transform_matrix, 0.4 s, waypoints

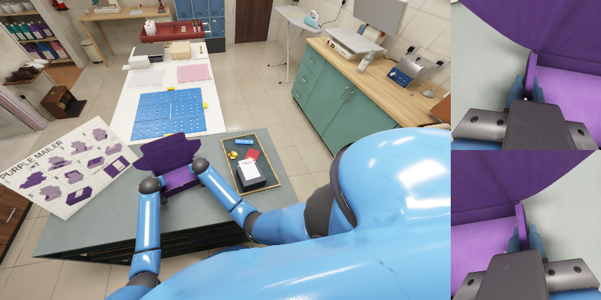R 593 -104 37, 58 -1 -82, 3 -100 4, 14. L 588 118 36, 57 4 -82, 2 -100 -4, 14. Base. Camera 87 -49 819, 55 -24 -80, -42 -91 -1
right matrix: 0.816 0.029 0.578 0.593 0.044 -0.999 -0.013 -0.104 0.577 0.036 -0.816 0.037; gripper: 0.014
left matrix: 0.822 0.023 0.569 0.588 -0.002 -0.999 0.043 0.118 0.570 -0.037 -0.821 0.036; gripper: 0.014
base: 0.000 0.000 0.000

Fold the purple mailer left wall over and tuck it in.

right matrix: 0.815 0.029 0.579 0.594 0.044 -0.999 -0.012 -0.103 0.578 0.035 -0.815 0.025; gripper: 0.036
left matrix: 0.821 0.023 0.571 0.587 -0.002 -0.999 0.044 0.118 0.571 -0.038 -0.820 0.023; gripper: 0.036
